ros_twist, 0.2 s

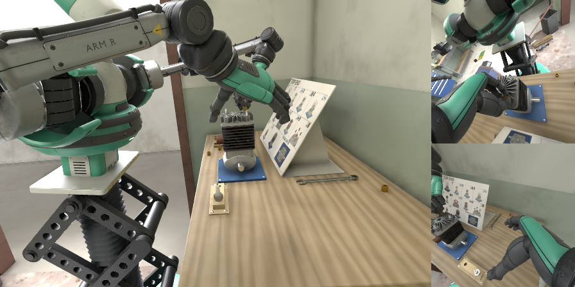R 420 -205 251, -8 57 -82, 99 15 0, 96, tips 15 -17 120, 21 111 121, 4 111 122, -13 112 119, -28 109 99. L 453 129 212, 0 0 -100, 87 49 0, 0, tips 21 -38 124, 23 -60 126, 5 -41 116, -9 -40 62, -21 -39 57. Base. Camera 374 -679 347, -4 95 -30, 100 1 -9

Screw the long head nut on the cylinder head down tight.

right_twist: {linear: {x: 0.000, y: 0.000, z: 0.000}, angular: {x: 0.00, y: 0.00, z: 0.00}}
right_gripper: {position: 0.096}
right_thumb: {thumb_x: 0.000, thumb_y: 0.000, thumb_z: 0.000}
right_index: {index_x: 0.000, index_y: 0.000, index_z: 0.000}
right_middle: {middle_x: 0.000, middle_y: 0.000, middle_z: 0.000}
right_ring: {ring_x: 0.000, ring_y: 0.000, ring_z: 0.000}
right_little: {little_x: 0.000, little_y: 0.000, little_z: 0.000}
left_twist: {linear: {x: 0.000, y: 0.000, z: 0.000}, angular: {x: 0.00, y: 0.00, z: 0.00}}
left_gripper: {position: 0.013}
left_thumb: {thumb_x: -0.007, thumb_y: 0.023, thumb_z: 0.000}
left_index: {index_x: -0.004, index_y: -0.028, index_z: -0.001}
left_middle: {middle_x: 0.000, middle_y: -0.042, middle_z: 0.007}
left_ring: {ring_x: 0.000, ring_y: 0.000, ring_z: 0.006}
left_little: {little_x: 0.000, little_y: 0.000, little_z: 0.000}
cmd_vel: {linear: {x: 0.000, y: 0.000}, angular: {z: 0.00}}
